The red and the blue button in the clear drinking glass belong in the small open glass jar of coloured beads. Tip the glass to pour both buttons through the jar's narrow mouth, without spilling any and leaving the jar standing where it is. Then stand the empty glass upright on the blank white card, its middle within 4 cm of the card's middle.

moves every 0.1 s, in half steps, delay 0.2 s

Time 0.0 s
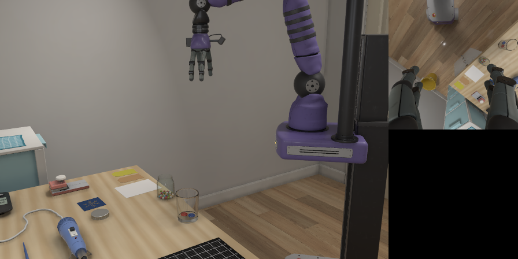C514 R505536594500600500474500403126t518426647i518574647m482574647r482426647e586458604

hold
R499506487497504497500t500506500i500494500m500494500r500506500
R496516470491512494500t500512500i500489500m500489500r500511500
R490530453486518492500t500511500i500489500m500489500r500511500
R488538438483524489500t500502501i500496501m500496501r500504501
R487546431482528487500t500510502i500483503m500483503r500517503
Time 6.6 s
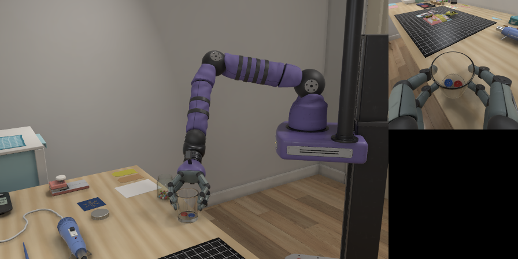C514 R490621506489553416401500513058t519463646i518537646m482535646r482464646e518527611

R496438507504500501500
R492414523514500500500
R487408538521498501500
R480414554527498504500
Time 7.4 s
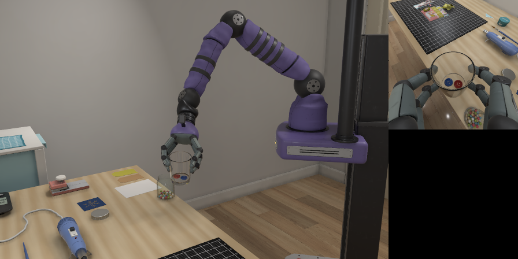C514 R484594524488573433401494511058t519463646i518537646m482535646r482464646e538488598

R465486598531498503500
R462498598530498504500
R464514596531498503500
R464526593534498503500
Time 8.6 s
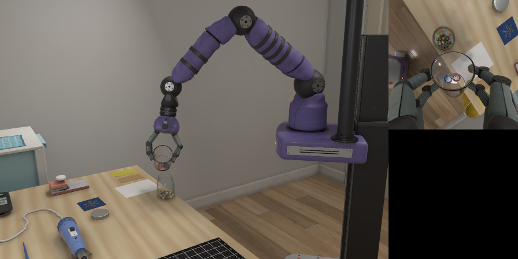C514 R468605566485598485401484501058t519463646i518537646m482535646r482464646e540489582

hold
hold
R501498496510500501500
R503498492520500503500
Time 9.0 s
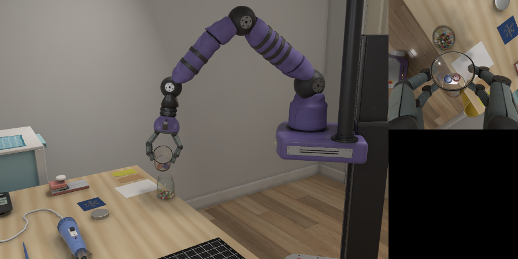C514 R468605566484598486401484500058t519463646i518537646m482535646r482464646e540489582

R503496483528500503500
R503494483534500506500
R503496480537500505500e532528402
R504496479535500504500e532538405
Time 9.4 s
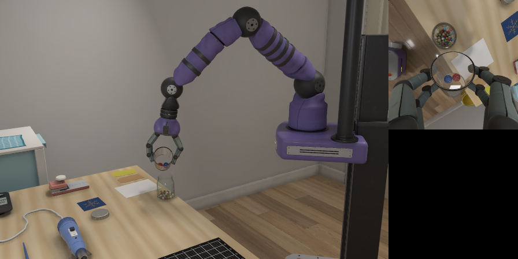C514 R468605563482598505402482497058t519463646i518537646m482535646r482464646e545492567

R503496480537500505500e532542414
R503496480537500505500e529546422
R504496479537500505500
R504498479535500504500
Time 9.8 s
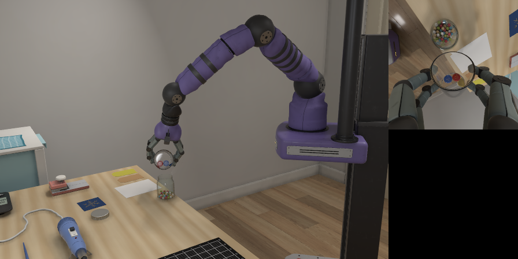C514 R469604560479593531402480492058t519463646i518537646m482535646r482464646e551501548

R503498480533500504500
R501496484528500506500
R503496489523500503500
R503496492518500501500
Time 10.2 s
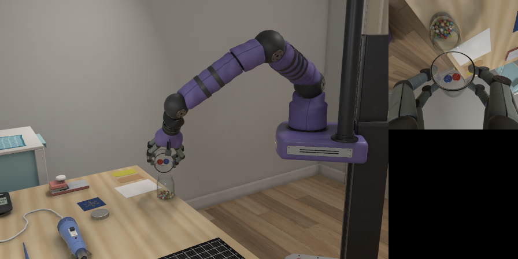C514 R469604556476581553403480487058t519463646i518537646m482535646r482465646e556512536

R500498494517500503500
R501498493514500503500
R501498493513498501500
R501496496513500501500
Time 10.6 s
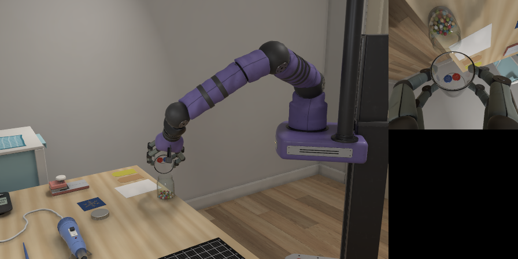C514 R470603554474573563403480484058t519463646i518537646m482535646r482465646e558519532

R501498496513500501500
R501498496510500501500
R501496496508500503500
R501496496507500501500
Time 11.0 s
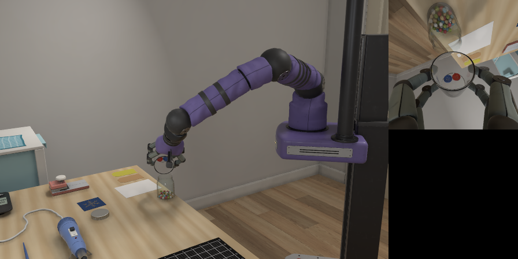C514 R470603554474567569404480482058t519463646i518537646m482535646r482465646e558524529

R501498496508500500500
R500498497508500500500
R501498496507500501500
R503498497507500501500
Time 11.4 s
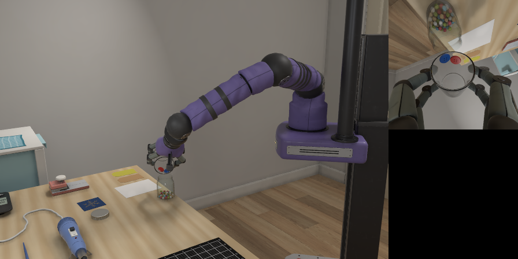C514 R470602553473563573404481481058t519463646i518537646m482535646r482465646e559527528

R501498499507500501500
R500498497507500501500
hold
hold
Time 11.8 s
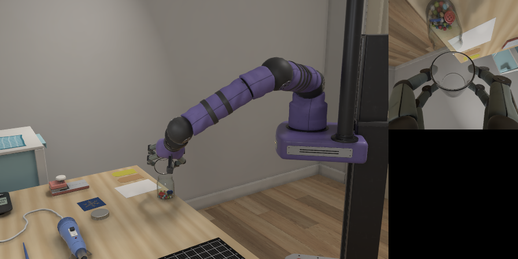C514 R470602552473559576404481480058t519463646i518537646m482535646r482465646e559530527

hold
hold
hold
hold
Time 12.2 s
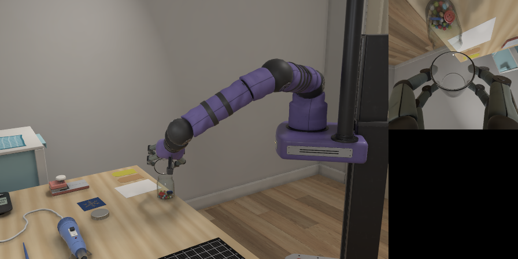C514 R470602552473559576404481480058t519463646i518537646m482535646r482465646e559530527

hold
hold
hold
hold
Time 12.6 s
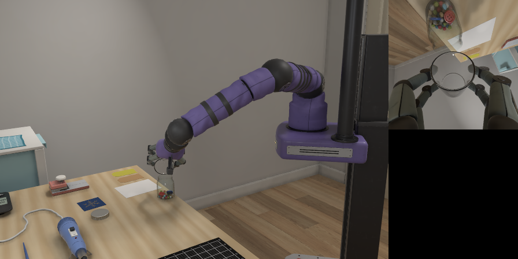C514 R470602552473559576404481480058t519463646i518537646m482535646r482465646e559530527

hold
R499490504490500499500i501463488m501464487r501536488
R496484510479502499500
R493480513470502499500
